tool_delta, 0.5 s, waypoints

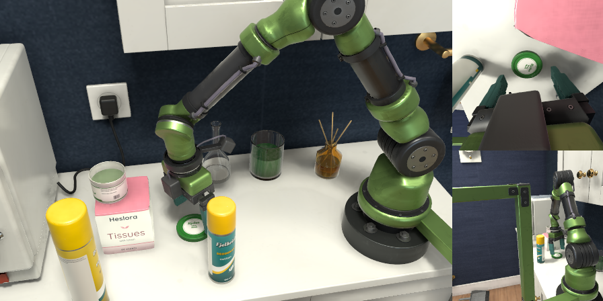R -59 620 652, 11 99 8, -63 1 78, 94. Camera 1516, 0 59 81, 100 0 0

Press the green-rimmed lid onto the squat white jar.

R503500524500500500500
